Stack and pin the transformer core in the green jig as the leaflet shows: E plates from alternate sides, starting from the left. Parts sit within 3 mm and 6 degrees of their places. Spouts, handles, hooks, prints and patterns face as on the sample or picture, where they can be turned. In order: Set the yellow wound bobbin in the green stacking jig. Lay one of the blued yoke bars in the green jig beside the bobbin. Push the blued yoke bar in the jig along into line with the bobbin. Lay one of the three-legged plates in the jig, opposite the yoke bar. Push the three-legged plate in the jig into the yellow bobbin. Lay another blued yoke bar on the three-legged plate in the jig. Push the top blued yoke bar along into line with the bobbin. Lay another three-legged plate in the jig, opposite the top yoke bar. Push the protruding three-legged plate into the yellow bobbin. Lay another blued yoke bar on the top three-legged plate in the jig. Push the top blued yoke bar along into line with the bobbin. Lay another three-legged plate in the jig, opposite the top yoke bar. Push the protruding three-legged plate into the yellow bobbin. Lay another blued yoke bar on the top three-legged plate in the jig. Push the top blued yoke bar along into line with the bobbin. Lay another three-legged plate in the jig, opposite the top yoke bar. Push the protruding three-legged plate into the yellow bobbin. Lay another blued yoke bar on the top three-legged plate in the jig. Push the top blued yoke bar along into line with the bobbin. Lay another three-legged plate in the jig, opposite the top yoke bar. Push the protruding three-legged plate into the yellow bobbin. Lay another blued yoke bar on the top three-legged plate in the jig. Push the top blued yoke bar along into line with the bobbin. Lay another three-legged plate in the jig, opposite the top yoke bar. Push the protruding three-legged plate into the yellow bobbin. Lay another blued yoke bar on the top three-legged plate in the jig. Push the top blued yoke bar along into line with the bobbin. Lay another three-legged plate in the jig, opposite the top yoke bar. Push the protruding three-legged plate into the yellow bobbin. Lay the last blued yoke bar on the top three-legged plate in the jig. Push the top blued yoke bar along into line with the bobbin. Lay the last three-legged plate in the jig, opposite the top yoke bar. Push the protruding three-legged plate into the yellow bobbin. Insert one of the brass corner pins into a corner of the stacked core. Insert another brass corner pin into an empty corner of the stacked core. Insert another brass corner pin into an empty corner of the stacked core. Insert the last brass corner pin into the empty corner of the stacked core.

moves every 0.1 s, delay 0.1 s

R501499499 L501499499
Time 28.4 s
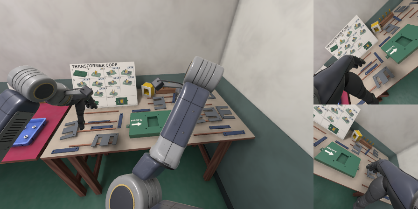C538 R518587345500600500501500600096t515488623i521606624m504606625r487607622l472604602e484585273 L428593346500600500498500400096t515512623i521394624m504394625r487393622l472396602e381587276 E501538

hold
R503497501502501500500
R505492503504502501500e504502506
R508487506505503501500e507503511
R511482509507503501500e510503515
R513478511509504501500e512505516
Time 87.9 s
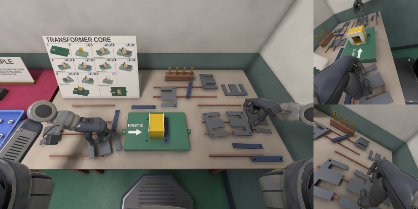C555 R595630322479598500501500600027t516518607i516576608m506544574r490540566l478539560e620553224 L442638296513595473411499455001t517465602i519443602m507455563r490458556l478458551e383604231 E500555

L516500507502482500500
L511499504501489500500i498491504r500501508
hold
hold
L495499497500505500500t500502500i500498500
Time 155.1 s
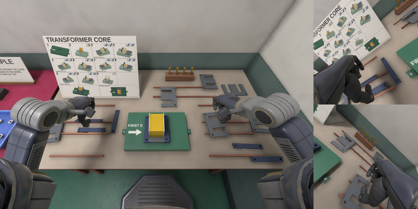C555 R560622319498600500493500600016t517525607i517569608m506543574r490540566l478539559e609603237 L428622318500600500500500400028t516483606i516423607m507456574r490460566l478461560e395617238 E500555

R511500496500508498500
R503500498500503499500
hold
hold
hold
hold
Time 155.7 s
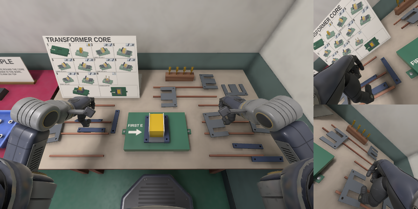C555 R563622318500600500500500600016t517525607i517569608m506543574r490540566l478539559e608604236 L428622318500600500500500400028t516483606i516423607m507456574r490460566l478461560e395617238 E500555

B498500496
B493499483
B486498465
B480497450
B476497441
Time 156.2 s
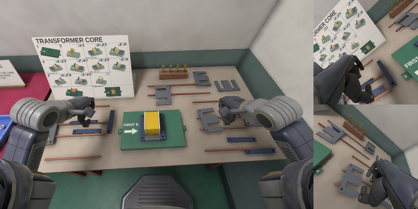C555 R563622317500600500500500600016t517525607i517569608m506543574r490540566l478539559e608604235 L428622317501600500500500400028t516483606i516423607m507456574r490460566l478461560e395617237 E500555

B474497437
B475498439
B479498447
B485499461
B492499479
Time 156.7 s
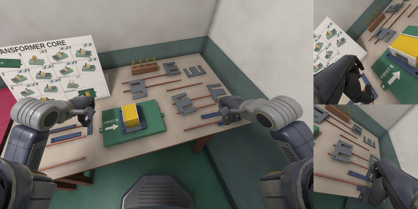C555 R563622318500600501500499600016t517525607i517569608m506543574r490540566l478539559e608604237 L428622318500600500500500400028t516483606i516423607m507456574r490460566l478461560e394617239 E500555

hold
hold
hold
hold
hold
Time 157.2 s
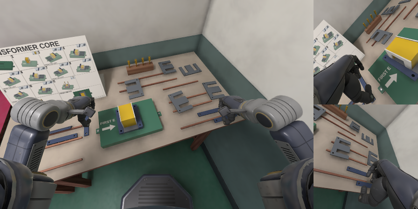C555 R563622318500600500500500600016t517525607i517569608m506543574r490540566l478539559e608604236 L428622318500600500500500400028t516483606i516423607m507456574r490460566l478461560e395617238 E500555

L509493501500499499500
L519487506500498499500
L531489512500496499500
L541494515500495498500
L546498516500495497500e509494554
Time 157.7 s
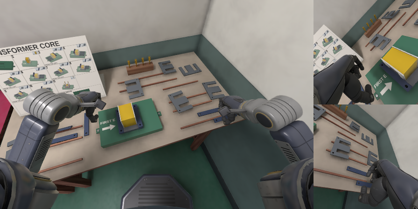C555 R563622318500600500500500600016t517525607i517569608m506543574r490540566l478539559e608604236 L441618322503600500506500400028t516483606i516423607m507456574r490460566l478461560e394615256 E500555

L548501517501494496500e515494552
L549503518501494497500e522495549
L550504517500494497500e528496546
L549506517501495497500e531496540
L549507517501495496500e532496535
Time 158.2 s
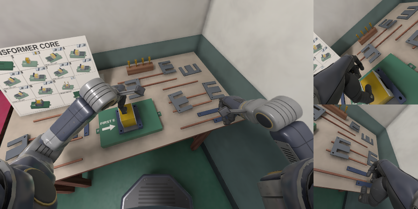C555 R563622318500600500500500600016t517525607i517569608m506543574r490540566l478539559e608604235 L467620332508600501517500401028t516483606i516423607m507456574r490460566l478461560e406612282 E500555

L548507517501494496500e534495531
L548508517501494497500e536495528
L548509516501495497500e537495524
L548510516501495497500e537494520
L547511517502494497500e537493517
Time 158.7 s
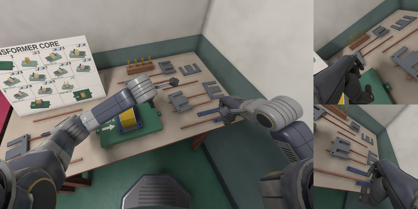C555 R563622318500600500500500600016t517525607i517569608m506543574r490540566l478539559e608604235 L494625342513599503527499404028t516483606i516423607m507456574r490460566l478461560e426609297 E500555

L546513517502494496500e537493514
L546514517502495496500e537493511
L545515516501495497500e538492509
L540516514501495497500e535492506
L534517512501496497500
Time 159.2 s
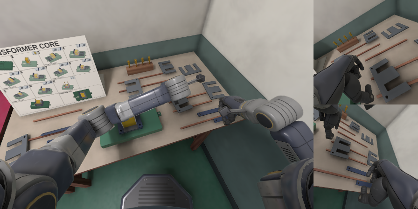C555 R563622318500600500500500600016t517525607i517569608m506543574r490540566l478539559e608604235 L519633351518598506537499407028t516483606i516423607m507456574r490460566l478461560e446604302 E500555

L524517509501497498500
L514516505
L505510502501500499500
L500503500501500499500
hold
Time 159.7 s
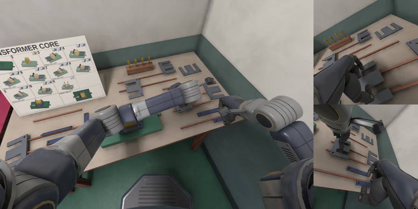C555 R563622317500600500500500600016t517525607i517569608m506543574r490540566l478539559e608604235 L527640354520598508540500408028t516483606i516423607m507456574r490460566l478461560e453604302 E500555

L499499499
hold
hold
L498499499
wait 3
L499508499
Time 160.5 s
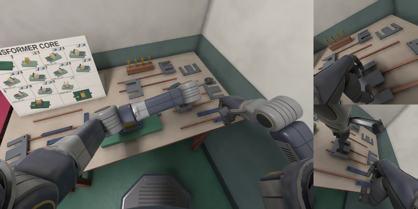C555 R563622318500600500500500600016t517525607i517569608m506543574r490540566l478539559e608604235 L526640354520598508540500408028t516483606i516423607m507456574r490460566l478461560e453604302 E500555

L499516500
L500519500
L500516499
L499509499500500500500
hold
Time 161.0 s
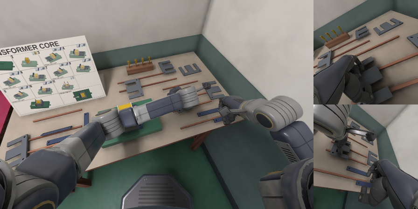C555 R563622318500600500500500600016t517525607i517569608m506543574r490540566l478539559e608604235 L526648354520598508540500408028t516483606i516423607m507456574r490460566l478461560e453607300 E500555

hold
L499499499
Lt500496500i500504500
Lt500495500
Li500505500
Lt500502500i501505501
Lt500500499i500502499
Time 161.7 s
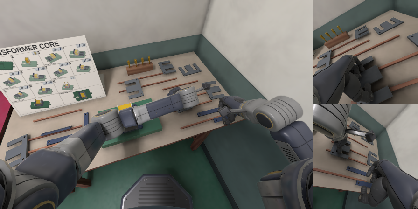C555 R563622318500600500500500600016t517525607i517569608m506543574r490540566l478539559e608604235 L526648355520598508540500408024t516481607i517428608m507456574r490460566l478461560e453607300 E500555

Lt500493498i501507497m500500498r500499498l501500498
Lt501486496i502511495m500500497r500500497
Lt501485496i502513495m500500497r500500497l501500497
Lt501485496i502515495m500500497r500500497
Lt501484495i502515494m500500497r500500497l500500498
Lm500500497r500500497l500500498
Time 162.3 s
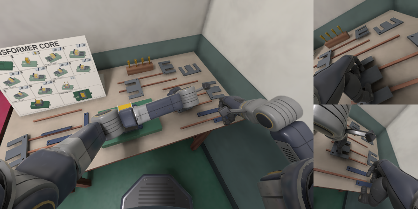C555 R563622318500600500500500600016t517525607i517569608m506543574r490540566l478539559e608604235 L526648355520598508540500408023t517480607i517428608m507456569r490460562l479460556e453607300 E500555

Lm500500497r500500497l500500498
hold
Lm500500497r500499497l500499498
hold
Lm500500497l500499498
L499498499
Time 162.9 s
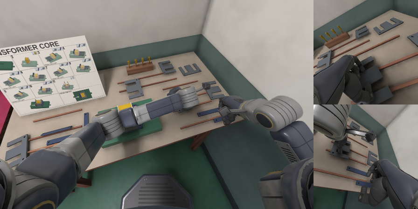C555 R563622318500600500500500600016t517525607i517569608m506543574r490540566l478539559e608604235 L526648355520598508540500408023t517480607i517428608m507456565r490459557l479459553e453607300 E500555

L499496499m500499498r499499499l500499499
L499492499
L499488499
L499487499r500498499l500500499
L500486499e500493506
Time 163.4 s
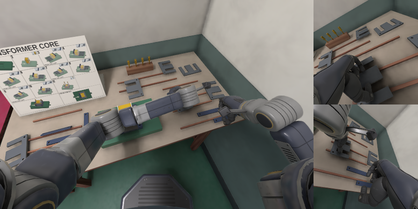C555 R563622317500600500500500600016t517525607i517569608m506543574r490540566l478539559e608604235 L526645354520598508540499408024t517480607i517428608m507455562r490458556l478458551e453606300 E500555

L500489500
L499493500
L499495499
hold
hold
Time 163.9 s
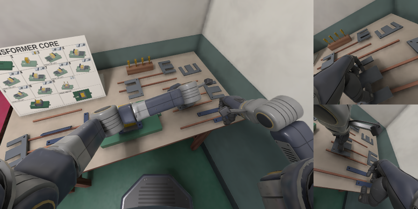C555 R563622317500600500500500600016t517525607i517569608m506543574r490540566l478539559e608604235 L526641354520598508540500408024t517480607i517428608m507455562r490457556l478458551e453604302 E500555

L499499499
L499497499
L498486499
L496473498
L488465494
L478463490
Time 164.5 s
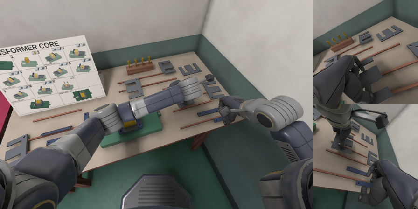C555 R563622317500600500500500600016t517525607i517569608m506543574r490540566l478539559e608604235 L524632353520598508540500408024t517480607i517428608m507455562r490457556l478458551e451602303 E500555

L465470486500501500500e472501501
L455480481500502500500e462508495
L450488478e459514489
L449491478499501499500e460515484
L450493478499502499500e460515480
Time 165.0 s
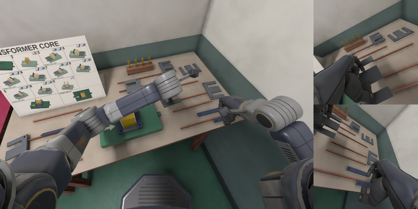C555 R563622317500600500500500600016t517525607i517569608m506543574r490540566l478539559e608604235 L502622344521598508538499407024t517480607i517428608m507455562r490457556l478458551e433607299 E500555

L450494478500502500500e461515476
L449495477500502500500e462515472
L449495477500502500500e463514467
L449497477e466514461
L450498477499502500500e469514456
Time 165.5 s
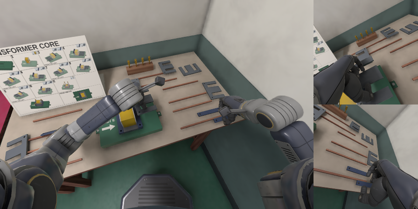C555 R563622318500600500500500600016t517525607i517569608m506543574r490540566l478539559e608604235 L475619333522597508535500406024t517480607i517428608m507455562r490457556l478458551e413615282 E500555

L450499477e472515451
L450500478500502500500e478513445
L451501478500502500500e484512440
L452502479500502500500e494512439
L457507481e510515440
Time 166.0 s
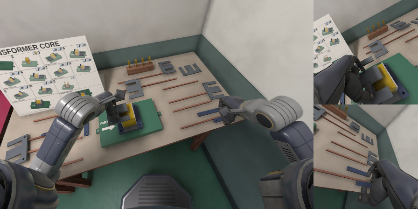C555 R563622318500600500500500600016t517525607i517569608m506543574r490540566l478539559e608604235 L448620321523597507531499405024t517480607i517428608m507455562r490457556l478458551e403623251 E500555

L462512483499501500500e519514445
L475518487e522510454
L494528496500500500500e511502463
L509532502e491492475
L512528503e480487487
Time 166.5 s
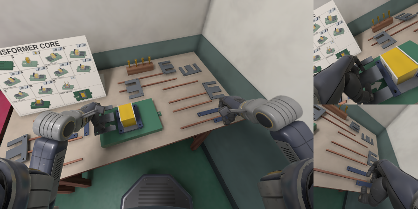C555 R563622318500600500500500600016t517525607i517569608m506543574r490540566l478539559e608604236 L440632318523597506530499404024t517480607i517428608m507455562r490457556l478458551e409625229 E500555

L509519502e483490495
L504508500
hold
hold
L500499499
L502501500500500501500e496498503
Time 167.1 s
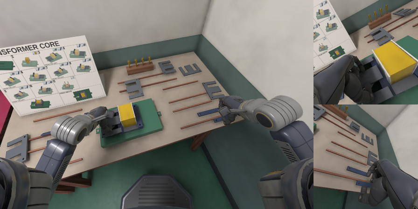C555 R563622318500600500500500600016t517525607i517569608m506543574r490540566l478539559e608604236 L442638318523597506530499405024t517480607i517428608m507455562r490457556l478458551e405623227 E500555

L503502501e493497506
L503501500e492497506
L502499500e492497506
L503498500e492496506
L503498500e493495506
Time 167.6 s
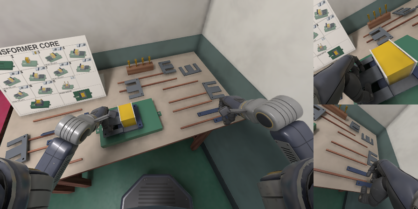C555 R563622318500600500500500600016t517525607i517569608m506543574r490540566l478539559e608604236 L444638319522597506530499405024t517480607i517428608m507455562r490457556l478458551e400621230 E500555

L503499500e493496506
L503499500e494497506
L504499500e496498507
L505498500e497499508
L505498500e498500508
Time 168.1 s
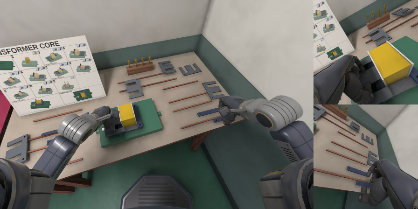C555 R563622318500600500500500600016t517525607i517569608m506543574r490540566l478539559e608604236 L446639319522597506530499405024t517480607i517428608m507455562r490457556l478458551e398619233 E500555

L505499501e499500508
L505499501e499500508
L505499501e499499508
L505498501e500500508
L505499501e502501507
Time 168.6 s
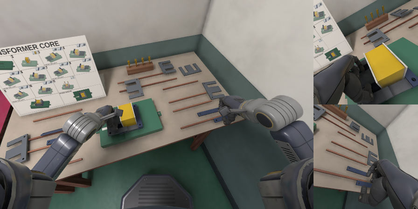C555 R563622318500600500500500600016t517525607i517569608m506543574r490540566l478539559e608604236 L449639320522597506530499405024t517480607i517428608m507455562r490457556l478458551e397619237 E500555

L506499500
L505500500
hold
hold
L500499499
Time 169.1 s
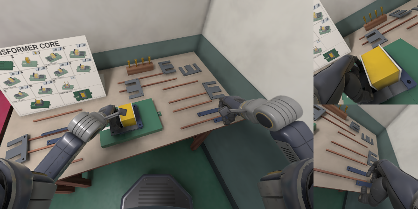C555 R563622318500600500500500600016t517525607i517569608m506543574r490540566l478539559e608604236 L451639321522597506530499405024t517480607i517428608m507455562r490457556l478458551e398620239 E500555

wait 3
L500500499t500488496i502512495
L500501499t500496499i501504499
Lt500501500i500499500
L499500499t500502500i500498500
L499499499t498504500i499496500
L500497499t499503500m500501503r500502502l501501502
L500495499t500501500m500502507r500501504l500501503
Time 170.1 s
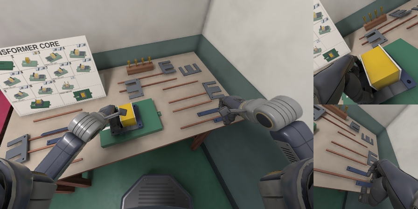C555 R563622318500600500500500600016t517525607i517569608m506543574r490540566l478539559e608604236 L451639321522597506530499405028t516483607i516425608m507455562r490457556l478458551e398620239 E500555

L498494499m500501509r500502507l501502506
L489496496500500501500l500501504
L479499492500499503500t500500499m500500505r500500504
L474500490r500500502l500500502e478479479
L475501490r500500502e473472479
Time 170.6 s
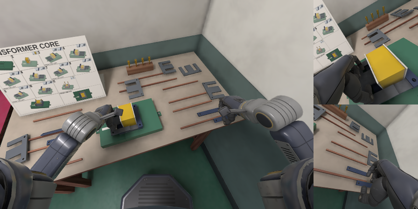C555 R563622318500600500500500600016t517525607i517569608m506543574r490540566l478539559e608604236 L445637319520598506530500405028t516483607i516424608m507457573r490459563l478460556e393615234 E500555

L482504493l501500502e478477483
L489507496r500500502e486484489
L496509498r500501501l501500501e491489494
L500510499l500500501e494492499
L505506500e495496506
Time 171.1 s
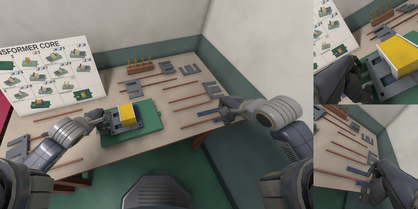C555 R563622318500600500500500600016t517525607i517569608m506543574r490540566l478539559e608604236 L438641317520598506531500405027t516483606i516424608m507457574r490460566l479461559e386607229 E500555

L509502502e496499514
L513499504e496501520
L515499504e500505520
L515500504
L513500503
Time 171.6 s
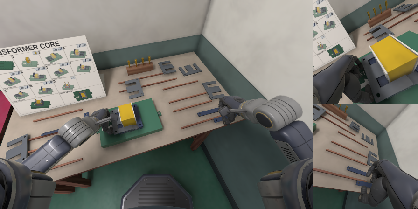C555 R563622318500600500500500600016t517525607i517569608m506543574r490540566l478539559e608604236 L444642319520598506531500405027t516483606i516424608m507457574r490460566l478461559e385608238 E500555

L509499502
L506499501
hold
hold
hold
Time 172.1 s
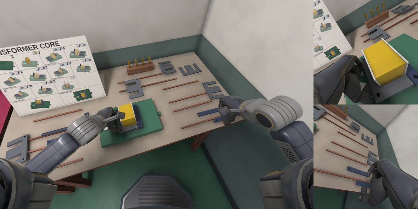C555 R563622318500600500500500600016t517525607i517569608m506543574r490540566l478539559e608604236 L448642320520598506531500405027t516483606i516423608m507457574r490460566l478461559e387610241 E500555

L501500500
hold
hold
Li500500499
hold
hold
Lt501500500
L501499499
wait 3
L492495497500503500500t501495500i501505501
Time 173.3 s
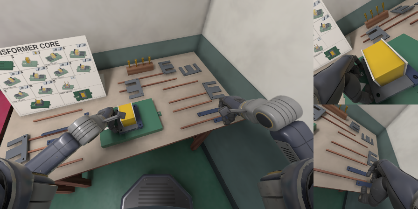C555 R563622318500600500500500600016t517525607i517569608m506543574r490540566l478539559e608604236 L448642320520598506530500405027t516483606i516423607m507457574r490460566l478461559e387610241 E500555

L483491496499507500500
L476491495498513500500i500505500
L474493495498517499500t500498500i500504500
L474496497498519499500
L477497498498519500500t500501500
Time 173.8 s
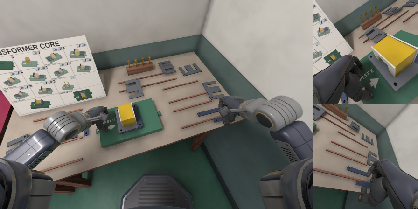C555 R563622318500600500500500600016t517525607i517569608m506543574r490540566l478539559e608604236 L437639318521598498506497400018t517477606i517431608m507457574r490460566l478461559e376593232 E500555

L479498498498519500500t500497499i501505498m500500499r500500499l501500499
L480499498497519500500t500498500i500500499m500499500r500500501l501500500
L481500498497519500500t500497499i500502499r500499500
L482501498498519500500t501500500i499498501r500500501
L483502498498519500500i500498501
